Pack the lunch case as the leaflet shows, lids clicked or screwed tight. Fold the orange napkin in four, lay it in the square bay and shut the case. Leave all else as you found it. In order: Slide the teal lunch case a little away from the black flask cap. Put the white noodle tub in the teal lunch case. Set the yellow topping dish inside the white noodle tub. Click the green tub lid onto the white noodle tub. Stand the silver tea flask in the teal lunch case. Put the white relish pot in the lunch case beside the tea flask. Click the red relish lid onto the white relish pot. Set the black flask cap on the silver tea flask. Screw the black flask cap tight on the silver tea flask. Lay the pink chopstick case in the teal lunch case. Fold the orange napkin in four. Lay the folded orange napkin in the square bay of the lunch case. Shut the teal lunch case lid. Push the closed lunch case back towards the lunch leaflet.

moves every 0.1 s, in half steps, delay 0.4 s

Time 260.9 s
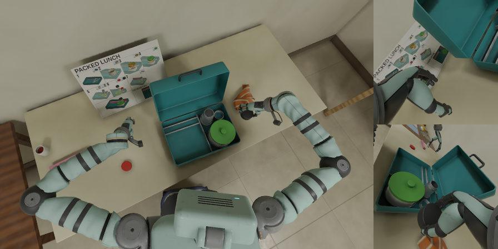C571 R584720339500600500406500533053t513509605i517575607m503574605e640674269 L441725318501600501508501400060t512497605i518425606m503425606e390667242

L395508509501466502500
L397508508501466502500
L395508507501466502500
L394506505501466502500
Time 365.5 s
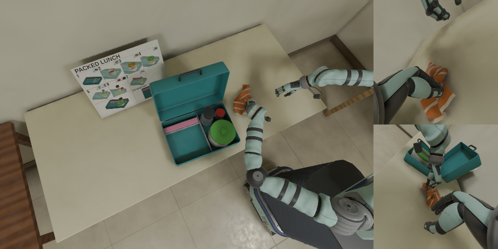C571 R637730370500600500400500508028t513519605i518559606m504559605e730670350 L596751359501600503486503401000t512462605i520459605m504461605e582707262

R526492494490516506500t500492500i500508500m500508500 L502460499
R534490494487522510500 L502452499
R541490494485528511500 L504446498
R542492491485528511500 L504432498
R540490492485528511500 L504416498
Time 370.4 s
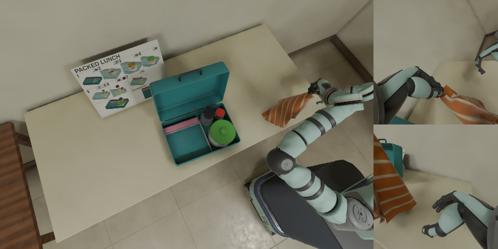C571 R678725364444577470453500588044t512511605i518567606m504567605e782666345 L641681349499599517501517401000t512462605i520459605m504461605e586665272

hold
hold
hold
hold
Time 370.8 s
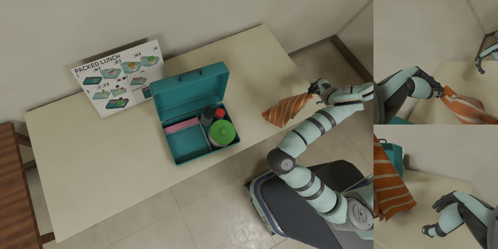C571 R678725364444577470453500588044t512511605i518567606m504567605e782666345 L641681349499599517501517401000t512462605i520459605m504461605e586665272

hold
hold
hold
hold
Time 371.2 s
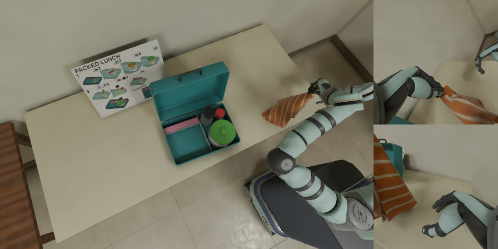C571 R678725364444577470453500588044t512511605i518567606m504567605e782666345 L641681349499599517501517401000t512462605i520459605m504461605e586665272

L501494497500488500500
L501492497502478499500
L504492498502474499500
L504490498500472500500
L504490498501470502500
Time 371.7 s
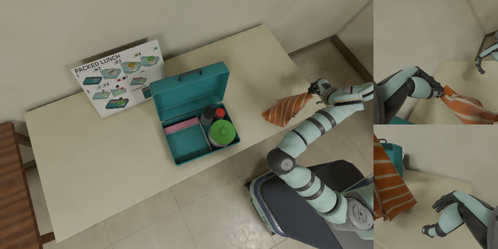C571 R678725364444577470453500588044t512511605i518567606m504567605e782666345 L641681349499599517501517401000t512462605i520459605m504461605e586665272

L502490499501470502500
L502490499500472500500
L504490498500472500500
L502490499500470500500
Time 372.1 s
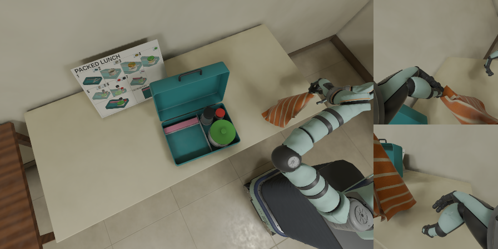C571 R678725364444577470453500588044t512511605i518567606m504567605e782666345 L641680349497598517520518404000t512462605i519459605m504461605e590659274

L504492498500472500500
L504494498500474500500
L502498499500476500500
L502502499500478500500
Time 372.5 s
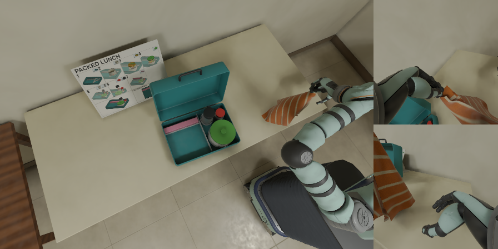C571 R678725364444577470453500588044t512511605i518567606m504567605e782666345 L641678349492598516544518412000t512462605i519459605m504461605e597650277

L501504497501478502500
L501504497501478502500
L502504499500478500500
L502504499500478500500
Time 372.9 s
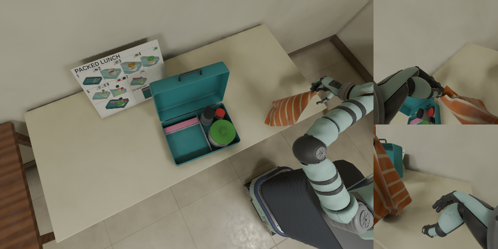C571 R678725364443577470453500588044t512511605i518567606m504567605e782666345 L642678350489598514560517422000t512462605i519459605m504461605e603645279

L502504499500480500500
L502502499500482500500
L501500497502486499500
L500500496502490499500
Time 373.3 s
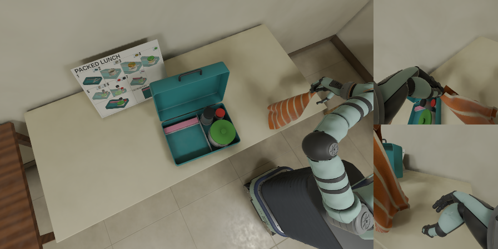C571 R678725364443577470453500588044t512511605i518567606m504567605e782666345 L642680350487598512571518432000t512462605i519459605m504461605e607642280

hold
hold
L499498498
hold
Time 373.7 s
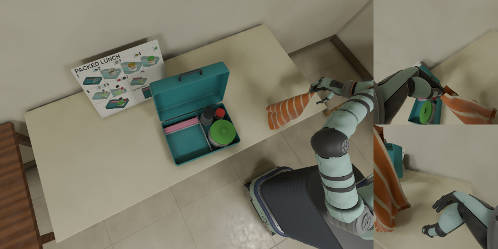C571 R678725364443577470453500588044t512511605i518567606m504567605e782666345 L643681351486598510580518443000t512462605i519459605m504461605e612639282

hold
hold
hold
hold
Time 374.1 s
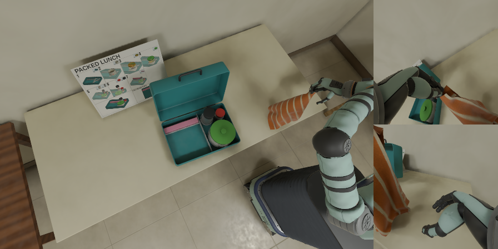C571 R678725364443577470453500588044t512511605i518567606m504567605e782666345 L643681351485598510581518445000t512462605i519459605m504461605e613638282

hold
hold
hold
hold
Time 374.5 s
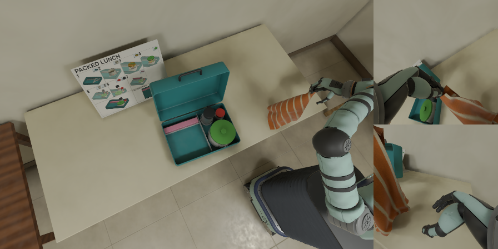C571 R678725364443577470453500588044t512511605i518567606m504567605e782666345 L643681351485598510581518444000t512462605i519459605m504461605e613639282

hold
hold
hold
hold
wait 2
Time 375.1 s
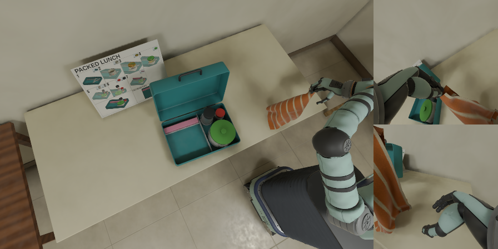C571 R678725364443577470453500588044t512511605i518567606m504567605e782666345 L643681351485598510581518444000t512462605i519459605m504461605e613639282

hold
hold
hold
hold
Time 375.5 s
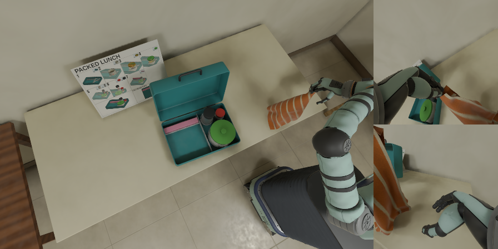C571 R678725364443577470453500588044t512511605i518567606m504567605e782666345 L643681351485598510581518444000t512462605i519459605m504461605e613639282

R495506493498506510500t500502500i500499500m500498500
R493514488495510519500t500506500i500493500m500493500
R492516486492512523500i500489500m500492500
R490516487491514525500t500505500i500494500
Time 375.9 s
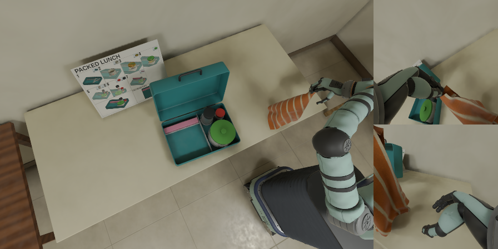C571 R678725364443577470453500588044t512511605i518567606m504567605e782666345 L643681351485598510581518444000t512462605i519459605m504461605e613639282

R489518485491516525500t500505500i500495500m500495500
R489518485493516525500t500505500
R489518485493516525500t500502500m500499500
R489518483494514526500t500505499i500496499m500498499
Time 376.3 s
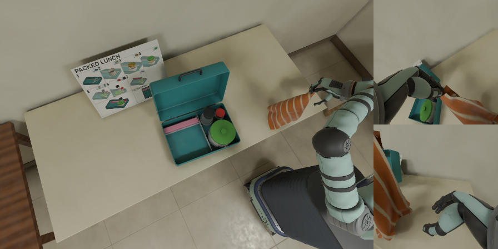C571 R676728362433569471459498591034t513515605i518561606m504562606e785676346 L643681351485598510581518444000t512462605i519459605m504461605e613639282

R489518483494514526500t500502500i500500499m500499500e504604472
R487520484491516525500i500501500e499612461
R487520484491516525500e495616452 Le499510507
R487520484493514525500e490612446
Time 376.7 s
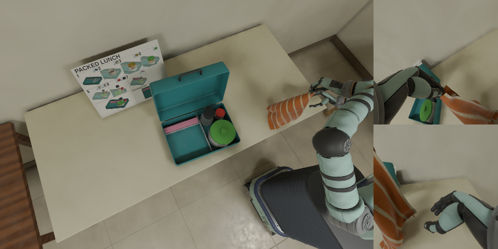C571 R674732360419553476470498595024t513520605i518557606m504557606e788693344 L643681351485598510581518444000t512462605i519459605m504461605e613639282

R482524488496510517500e480592452
R477524492499506507500e475568465
R482518494e479544476
R491508495501502502500
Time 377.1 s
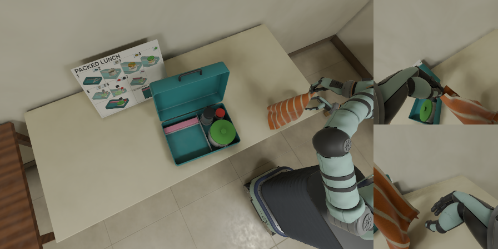C571 R671736357408535483481499598022t513522605i518557605m504556605e789716336 L643681351485598510581518444000t512462605i519459605m504461605e613639282

R496502495
R497500497
hold
hold
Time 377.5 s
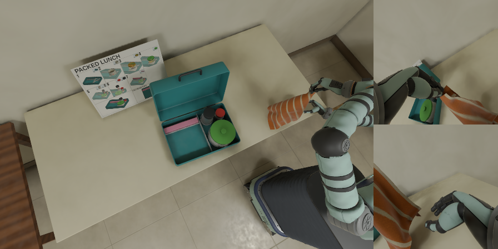C571 R667741356405528487486500599022t513522605i518557605m504556605e785732328 L643681351485598510581518444000t512462605i519459605m504461605e613639282

hold
hold
hold
hold
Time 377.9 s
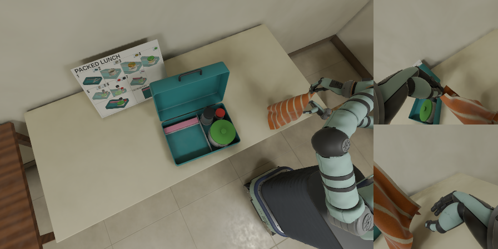C571 R666742356405527487487500599022t513522605i518557605m504556605e784733327 L643681351485598510581518444000t512462605i519459605m504461605e613639282

R480500500t500497500i500502500m500503500
R460502504
R456500503499498498500i500502500
R457500501
R460498497
R464496496
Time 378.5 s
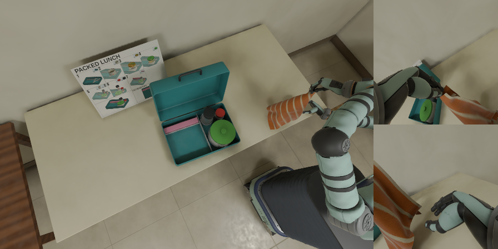C571 R663742356405527487487500599024t513521605i518558606m504558606e779735328 L643681351485598510581518444000t512462605i519459605m504461605e613639282

R466494497
R469490498
R480486498e479496511
R490484498e490492513
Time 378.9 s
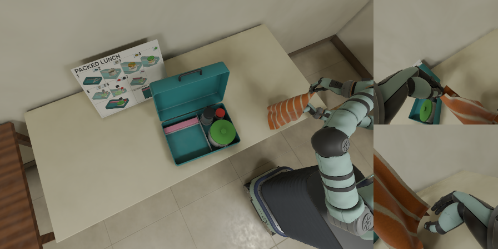C571 R654743357405528486486500599028t512519605i518559606m504559606e771737330 L643681351485598510581518444000t512462605i519459605m504461605e613639282

R497488497e495494509
R499490498e495496504
Re496498502
R499494498
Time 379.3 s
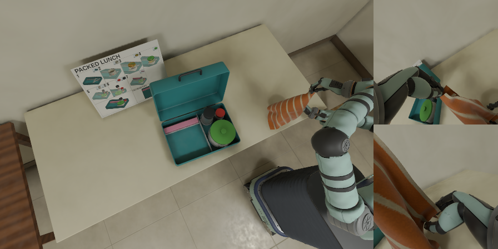C571 R648741357405528486486500599028t512519605i518559606m504559606e766736332 L643681351485598510581518444000t512462605i519459605m504461605e613639282

hold
hold
hold
hold
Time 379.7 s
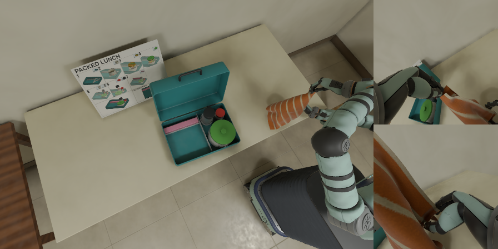C571 R648740357405528486486500599028t512519605i518559606m504559606e766736332 L643681351485598510581518444000t512462605i519459605m504461605e613639282

hold
hold
hold
hold
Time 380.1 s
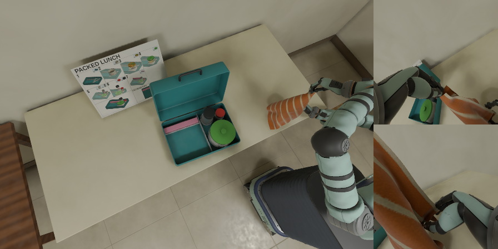C571 R648740357405528486486500599028t512519605i518559606m504559606e766736332 L643681351485598510581518444000t512462605i519459605m504461605e613639282

hold
R495498498500510500500t500504500i500497500m500497500
R489496500501520502500t500507500i500494500m500494500
R493496499503514501500
Rt500506500i500494500m500494500
R499496498500502500500t500505500i500494500m500494500
